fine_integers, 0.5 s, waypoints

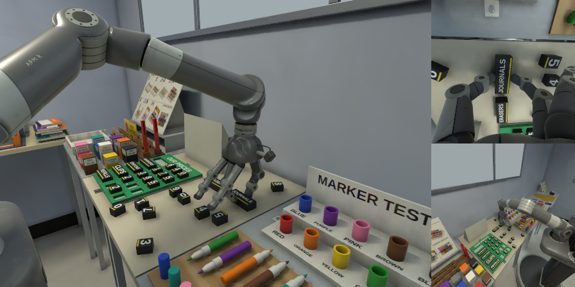R 645 1 882, -8 1 -100, -99 15 8, 31, tips 0 -29 176, 30 122 160, 0 26 179, -30 124 157. Base. Camera 152 -437 1253, 64 70 -32, 73 -68 -3
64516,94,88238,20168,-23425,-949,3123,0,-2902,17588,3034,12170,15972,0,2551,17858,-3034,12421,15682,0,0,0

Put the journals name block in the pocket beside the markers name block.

64410,3486,92064,20169,-23422,-945,1496,0,-2180,17368,3034,11132,16797,0,1446,17486,-3034,11211,16679,-5,-1,-3
